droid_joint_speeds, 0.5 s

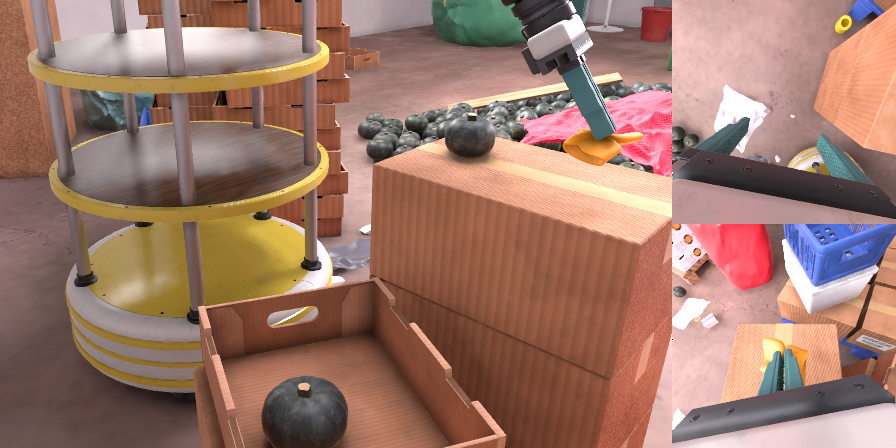R joints -21 82 -13 64 25 4 -20, 832 63 663, 54 14 -83, 25 -97 1, 5. L joints 29 58 -4 87 -9 31 -23, 583 441 700, 0 0 -100, 0 -100 0, 110. Camera 1145 -771 898, -62 66 -41, 73 69 0

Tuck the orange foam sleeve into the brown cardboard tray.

[0.03, -0.20, -0.01, 0.39, 0.07, -0.17, 0.09, 0.94, 0.00, 0.00, 0.00, 0.00, 0.00, 0.00, 0.00, 0.00]
